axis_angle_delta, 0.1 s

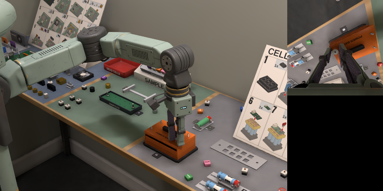R 408 -517 74, 0 0 -100, 73 69 0, 23. Base. Camera -648 -953 856, 78 40 -49, 43 -90 -5

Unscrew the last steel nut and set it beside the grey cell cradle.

rotation: 0.00 0.00 -1.00 29.5
